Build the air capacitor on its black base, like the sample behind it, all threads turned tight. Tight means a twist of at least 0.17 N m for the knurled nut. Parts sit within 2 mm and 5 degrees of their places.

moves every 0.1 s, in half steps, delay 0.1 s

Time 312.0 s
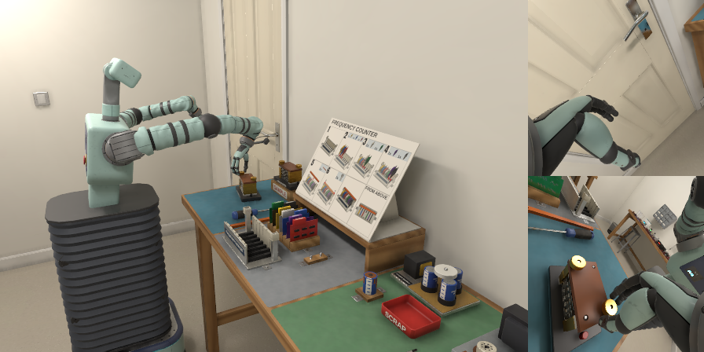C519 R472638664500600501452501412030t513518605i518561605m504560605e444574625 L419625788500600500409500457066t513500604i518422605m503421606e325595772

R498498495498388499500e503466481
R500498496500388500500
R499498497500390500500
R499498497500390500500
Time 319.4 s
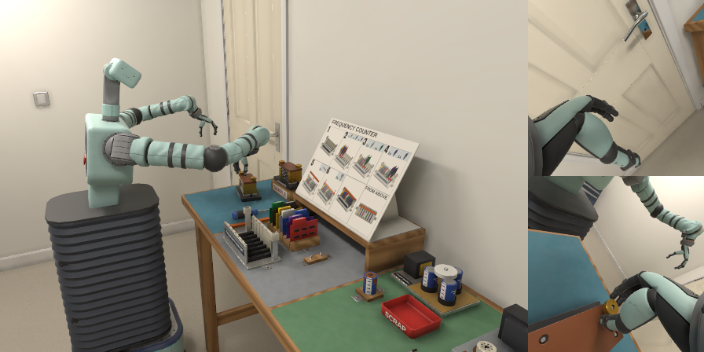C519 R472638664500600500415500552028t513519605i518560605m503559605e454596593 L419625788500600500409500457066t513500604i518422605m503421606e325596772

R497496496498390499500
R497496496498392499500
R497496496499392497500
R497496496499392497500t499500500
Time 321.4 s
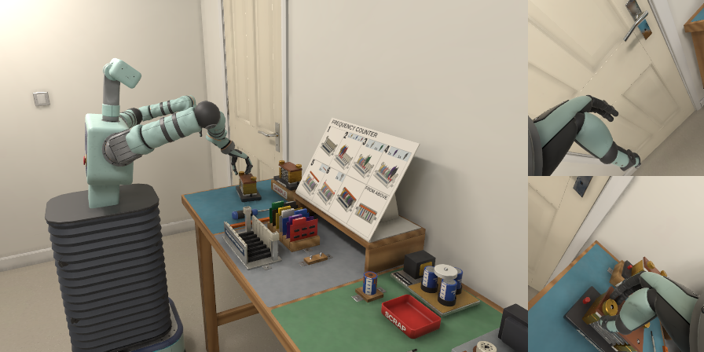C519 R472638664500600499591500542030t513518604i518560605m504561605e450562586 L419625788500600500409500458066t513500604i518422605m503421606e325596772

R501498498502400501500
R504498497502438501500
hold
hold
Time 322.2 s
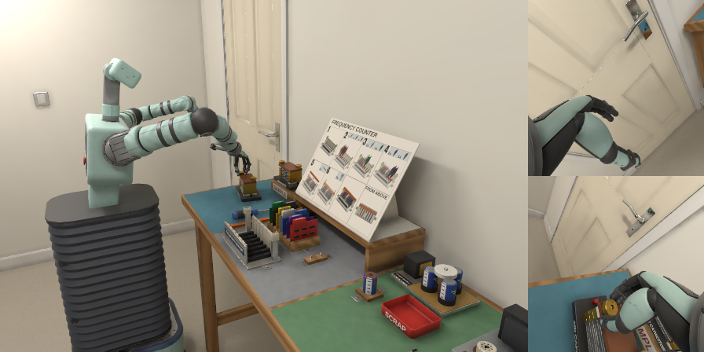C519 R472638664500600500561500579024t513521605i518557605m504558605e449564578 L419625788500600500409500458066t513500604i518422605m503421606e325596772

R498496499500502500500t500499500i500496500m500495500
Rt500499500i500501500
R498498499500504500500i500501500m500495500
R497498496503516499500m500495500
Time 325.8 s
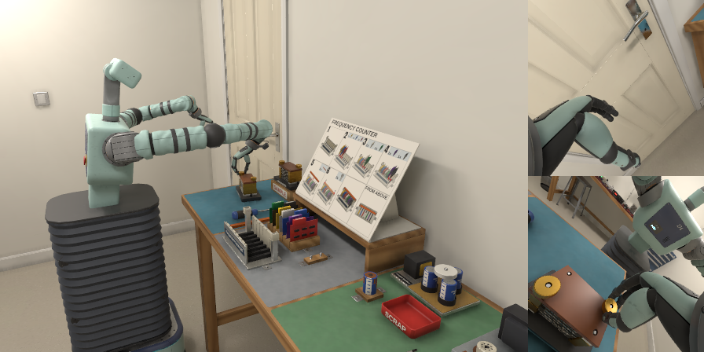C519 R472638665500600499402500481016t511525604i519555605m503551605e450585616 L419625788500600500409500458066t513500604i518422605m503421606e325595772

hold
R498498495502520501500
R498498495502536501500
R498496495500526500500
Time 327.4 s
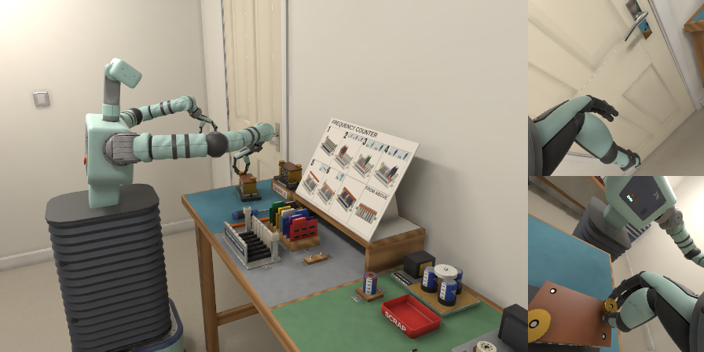C519 R472638665500600500403500526016t512524604i519555605m503551605e454591602 L419625788500600500409500458066t513500604i518422605m503421606e325595772

hold
Rm501495498
hold
R497498496503504499500
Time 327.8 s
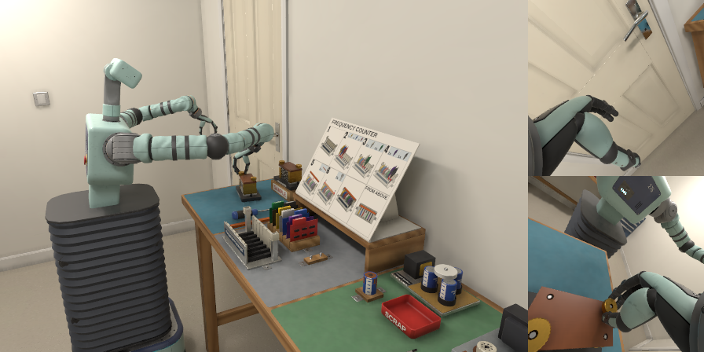C519 R472638665500600499404500529016t512524604i519555605m503551605e454592601 L419625788500600500409500458066t513500604i518422605m503421606e325595772

R497496496503520499500
R496496494500534500500
R497496496500526500500
R497496496
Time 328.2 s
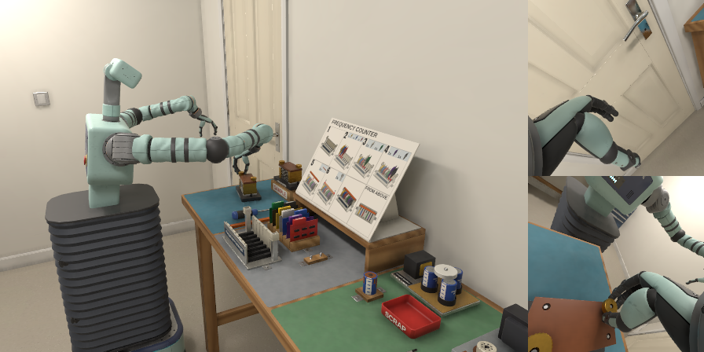C519 R472638665500600499410501544016t512524604i519555605m503552605e454594597 L419625788500600500409500458066t513500604i518422605m503421606e325595772

hold
hold
R497498496502520501500t509524491i498483494
R497496496502536501500
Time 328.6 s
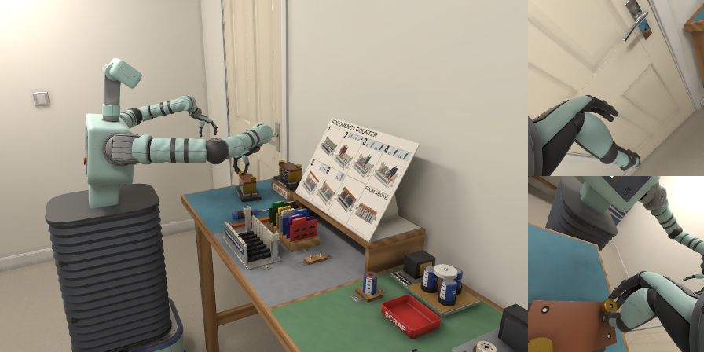C519 R472638665500600500413500550016t512524604i519555605m504551605e454595595 L419625788500600500409500458066t513500604i518422605m503421606e325595772

R496496494500528500500
hold
hold
hold
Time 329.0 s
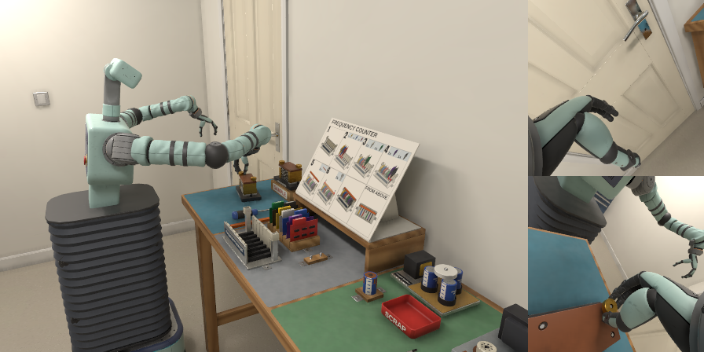C519 R472638664500600499420500560017t512524604i518555605m503552605e454597591 L419625788500600500409500458066t513500604i518422605m503421606e325595772

R497496496503520499500
R497496496503536499500
R497496496500526500500e497518485
R497496496500510500500
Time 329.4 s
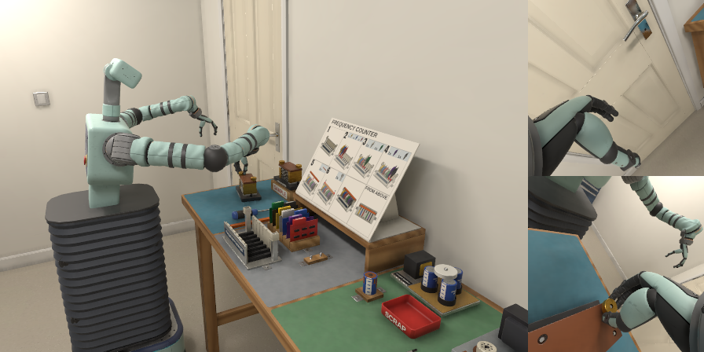C519 R472638664500600500431500572016t512524604i518555605m503552605e454600587 L419625788500600500409500458066t513500604i518422605m503421606e325595772

hold
hold
R497498496500520500500
R497496496500536500500
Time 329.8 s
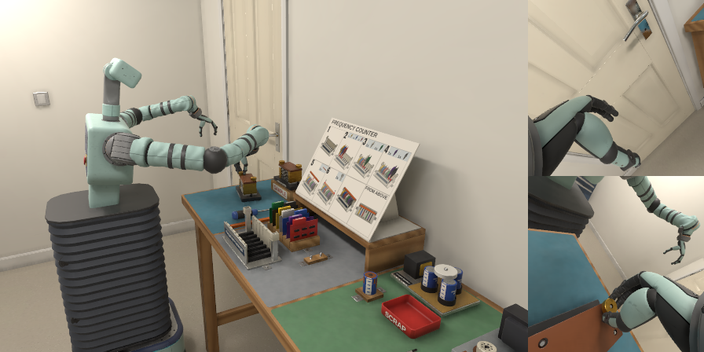C519 R472638664500600499436501577016t512524604i518555605m504552605e453601585 L419625788500600500409500458066t513500604i518422605m503421606e325595772

R496496495502526501500
Rt510524490
hold
R496496498501502498500
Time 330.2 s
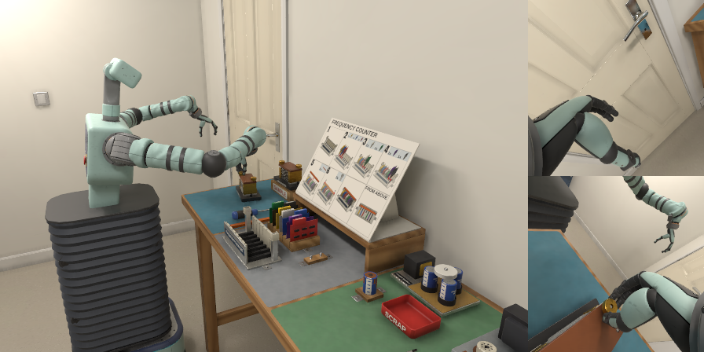C519 R472638664500600500445500583016t511524604i518555605m504552605e453602583 L419625788500600500409500458066t513500604i518422605m503421606e325595772

hold
hold
R496498498500520500500
R496496498500536500500
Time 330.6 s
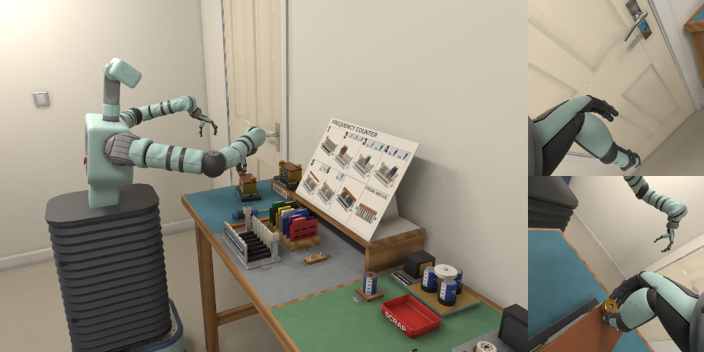C519 R472638664500600500450500587016t511524604i518555605m504552605e453603581 L419625788500600500409500458066t513500604i518422605m503421606e325595772

R497496496500526500500
hold
Rt512524490m500494498
hold
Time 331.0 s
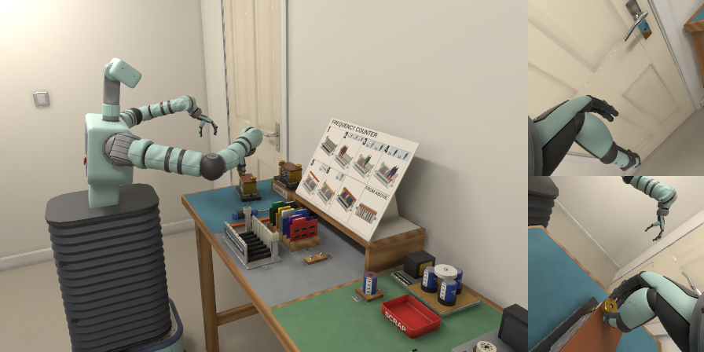C519 R472638664500600500460500592016t511524604i518555605m503552605e452604579 L419625788500600500409500457066t513500604i518422605m503421606e325595772

R496496498500504500500
R496496498500520500500
R496496498501536498500
R496496498501526498500
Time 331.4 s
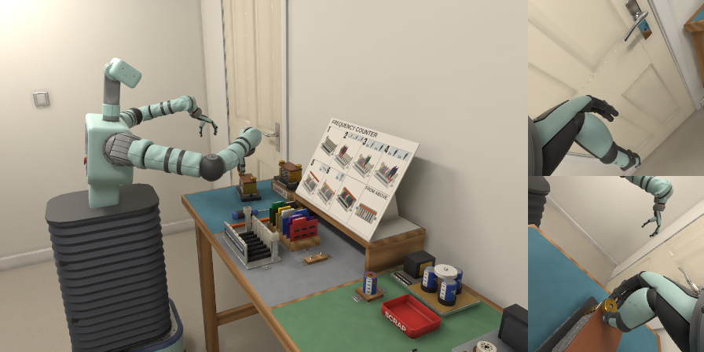C519 R472638664500600500473500596017t512524604i518555605m503551605e452605577 L419625788500600500409500458066t513500604i518422605m503421606e325595772

R496496498502510501500
hold
Rt506524491
Rt504518494i499487496m501496499
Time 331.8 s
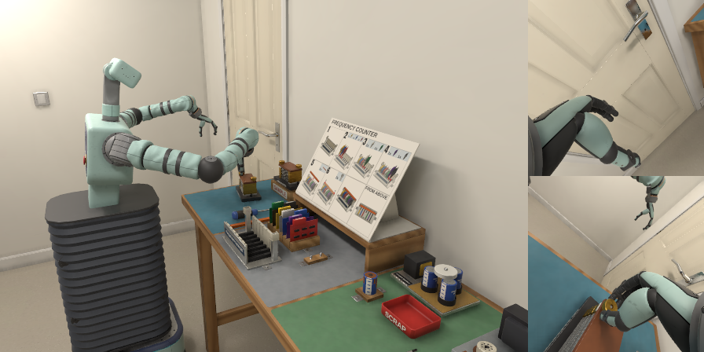C519 R472638664499600500477500597017t516524604i518555605m503552605e452605576 L419625788500600500409500458066t513500604i518422605m503421606e325595772

R498498499499500497500t501506499i499496499m500499500
R498498499499496497500t500499500i500501500m500501500
R498498499500482500500t500499500i500501500m500501500
R500498500500466500500t501499500i500502500m500502500
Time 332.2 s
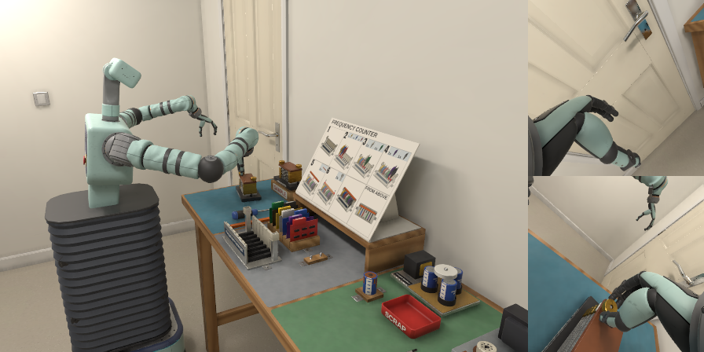C519 R472638664500600500471500596020t516522605i518556605m503553606e452604577 L419625788500600500409500457066t513500604i518422605m503421606e325595772

R498498499500442500500t501498500i500502500m500503500
R498498499500422500500t499496500i500505500m500507500
R498496499500414500500t497496500
R496496500500410500500t497498500i500503500
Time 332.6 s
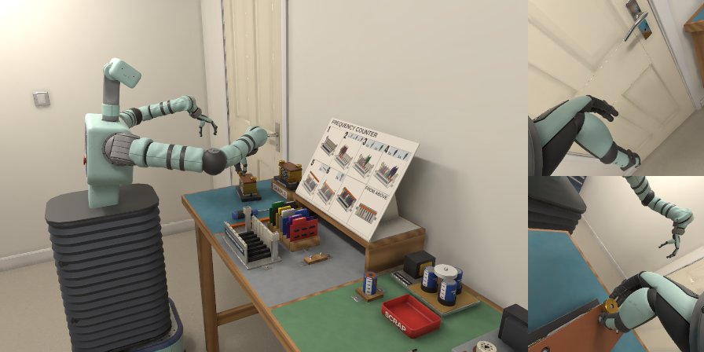C519 R472638664500600500426500567028t515519605i518560605m503559606e454599589 L419625788500600500409500457066t513500604i518422605m503421606e325596772

R496496500500410500500i499500500
R496496498498410499500i500499500
R497496496499410497500t499500500i500499500
R497496496501416498500
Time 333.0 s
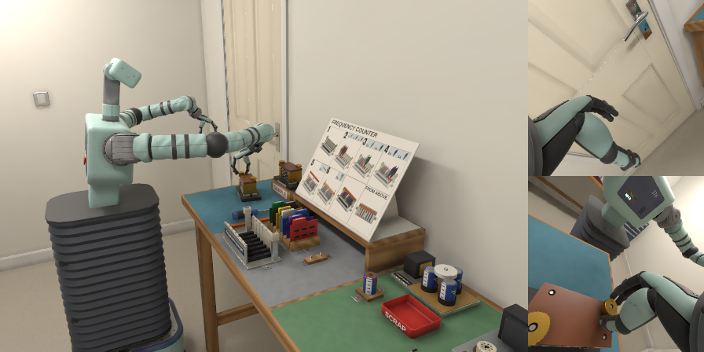C519 R472638665500600500400500505030t513518605i518560605m503560606e452588609 L419625788500600500409500457066t513500604i518422605m503421606e325595772

R497496496500448500500
hold
R496498494
R496498494499500497500
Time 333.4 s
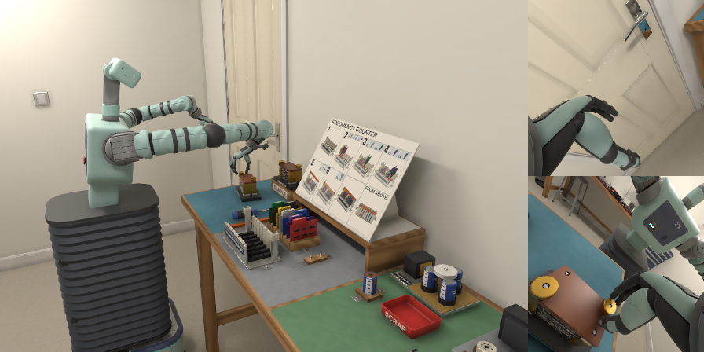C519 R472638665499600500402499482030t513518605i518560605m503560606e450585615 L419625788500600500409500458066t513500604i518422605m503421606e325595772

hold
hold
hold
hold
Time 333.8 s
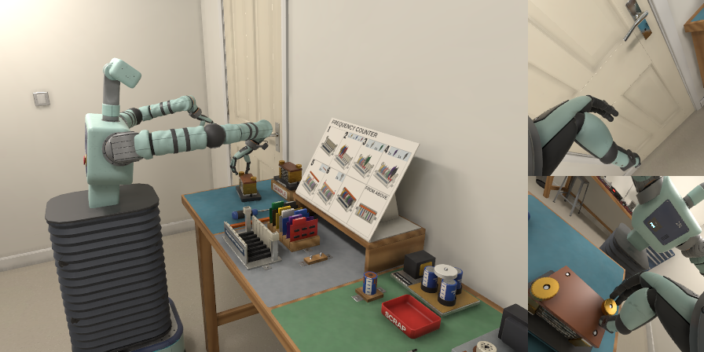C519 R472638665500600500402500482030t513518605i518560605m503560606e450585615 L419625788500600500409500458066t513500604i518422605m503421606e325595772

hold
R496498494
hold
R496498495
hold
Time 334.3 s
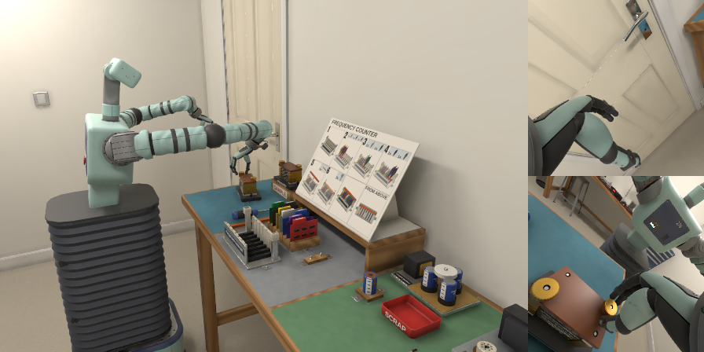C519 R472638664500600500402500482030t513518605i518560605m503560606e450585615 L419625788500600500409500458066t513500604i518422605m503421606e325595772

hold
Rt500506500i500495500m500494500
hold
Ri500495500m500494500
Rt499500500i500495500m500494500
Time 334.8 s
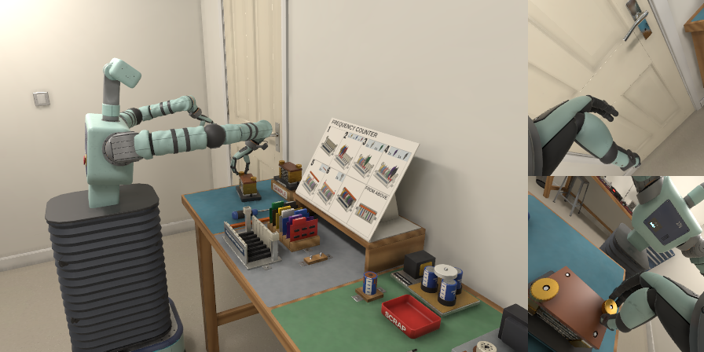C519 R472638664500600500402500483022t513521605i518556605m503555606e450585615 L419625788500600500409500458066t513500604i518422605m503421606e325595772

R497498496500502500500i500499500m500494500
Rm500494500
R497498496t500506499i500496499m500498499
R497498496500502500500t501515496i499490497m501496497
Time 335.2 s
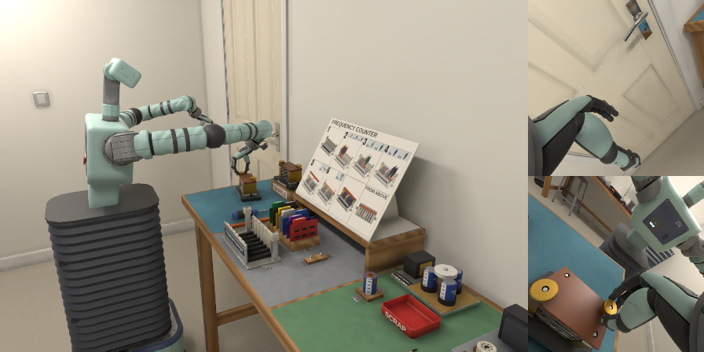C519 R471638664500600500401500483020t513521605i518555606m503551606e450585615 L419625788500600500409500458066t513500604i518422605m503421606e325595772

R497498496500514500500t502520494i499487496m501495497
R497498496502528501500m501494497
R497496496502538501500i499487496
R497496496500540500500t503519494m500493497
